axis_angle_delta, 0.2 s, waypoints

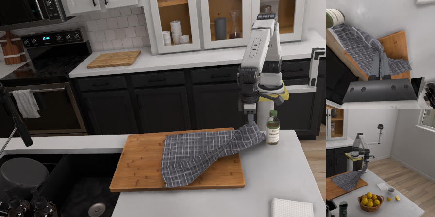R 604 -147 228, 2 4 -100, 99 -15 1, 3. Camera 1486 -233 819, -84 -23 -49, -17 97 -16

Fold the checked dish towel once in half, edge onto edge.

position: -4.7 -1.2 1.8; rotation: 0.18 0.03 -0.98 12.0; gripper: 0.0
